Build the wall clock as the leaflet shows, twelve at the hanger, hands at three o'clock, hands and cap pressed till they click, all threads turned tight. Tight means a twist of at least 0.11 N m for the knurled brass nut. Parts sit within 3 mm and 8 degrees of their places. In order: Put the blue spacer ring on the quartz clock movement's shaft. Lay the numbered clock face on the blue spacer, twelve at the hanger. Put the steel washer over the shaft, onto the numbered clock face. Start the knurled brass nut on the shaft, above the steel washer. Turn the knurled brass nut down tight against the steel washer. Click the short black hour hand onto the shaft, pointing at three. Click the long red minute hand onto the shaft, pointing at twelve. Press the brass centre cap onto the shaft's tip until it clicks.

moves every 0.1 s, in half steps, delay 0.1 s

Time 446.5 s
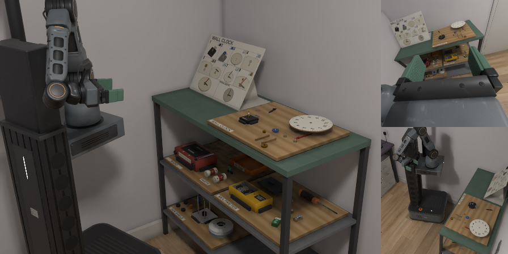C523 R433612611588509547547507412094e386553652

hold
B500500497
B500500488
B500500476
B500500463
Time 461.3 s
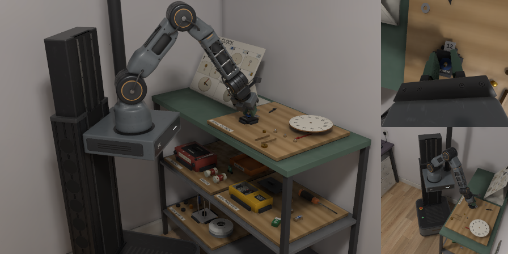C523 R555674703534582546580500440027e486566671

R498508498
hold
hold
R500506500
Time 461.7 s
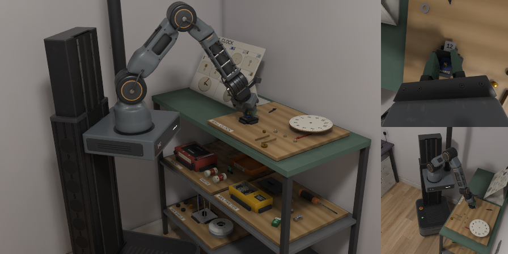C523 R555674703535582546580500440027e487566671

R500504500
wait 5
R500504498
hold
R498504500
hold
R498504502
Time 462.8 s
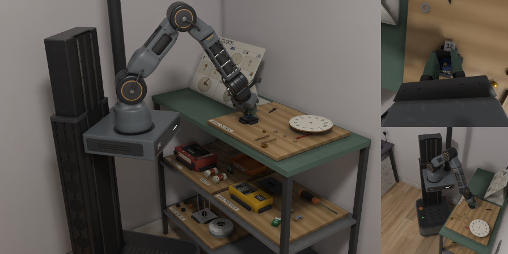C523 R555674703535582546580500440027e487566671

R500504502
R502504502
hold
R500500500
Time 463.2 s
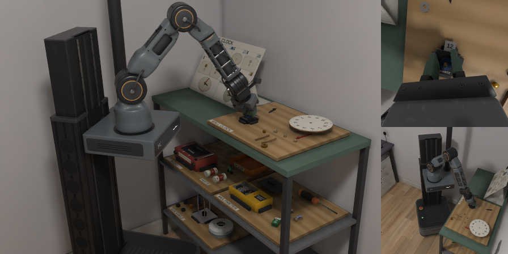C523 R555675704534582546580500440027e487567671

R500502500
R500504500
R500504500
R500504500
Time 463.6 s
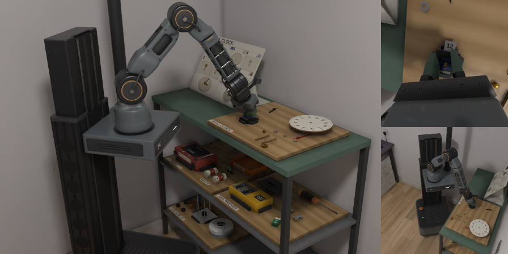C523 R555675704535582546580500440027e487567671

R500504500
R500506500
hold
hold
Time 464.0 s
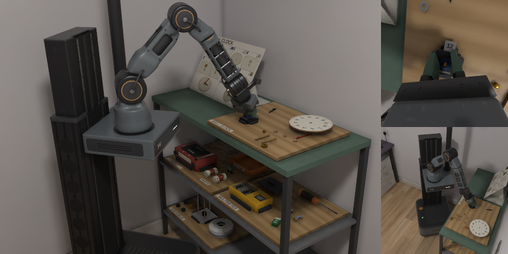C523 R555675704535582546580500440027e488567671

hold
R500504500
hold
R500500500
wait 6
R500498500500500500515
hold
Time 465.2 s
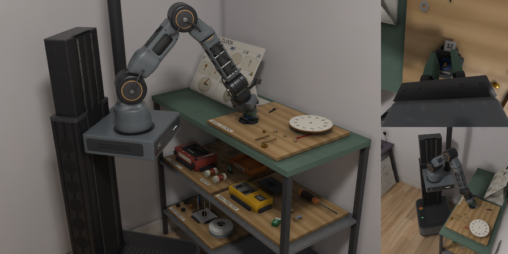C523 R555675704535582546580500440027e488567671

hold
hold
hold
hold
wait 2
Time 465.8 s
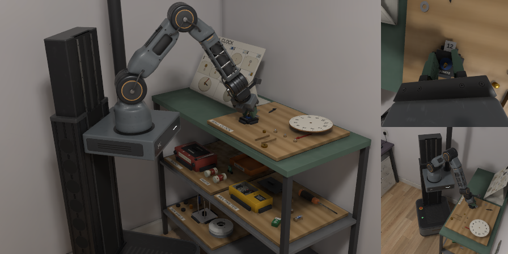C523 R555675704535582546580500440035e487567671

hold
hold
R500480500
R504460498498500498513
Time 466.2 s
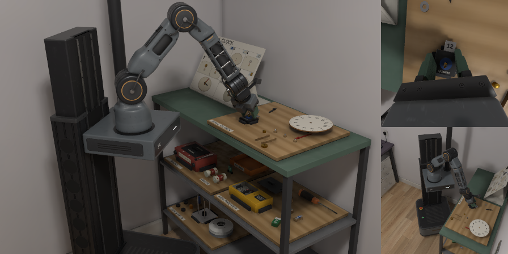C523 R555675704534582546580500440042e487567671

R515446491487502487500
R533444482474502474500
R554456466455504459500
R571472455438508448500
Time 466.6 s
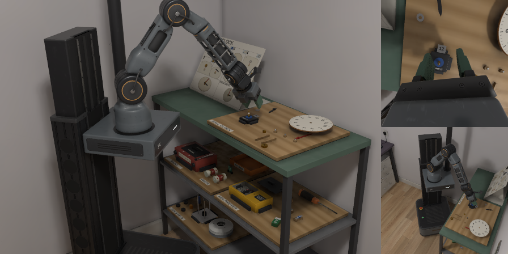C523 R560663700547582533578480440053e481562671

R577486453430510445500
R577494453428510445500
R575500455430510445500
R571508457434512446500
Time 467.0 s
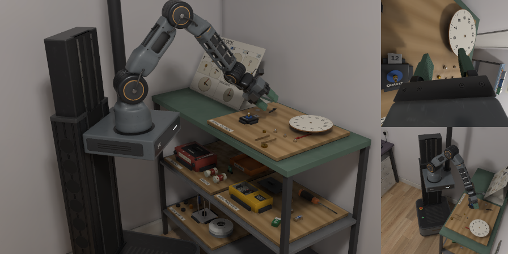C523 R577660690577562490555426461055e483565676

R560520464447510456500
R546528471462508469500
R527532480481506483500
R511530491
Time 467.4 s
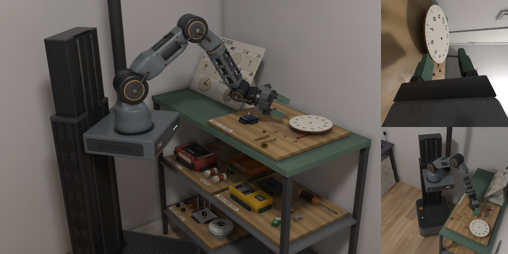C523 R589665683589531467529405489055e496579683

R502516496498500498500
R500506498
hold
hold
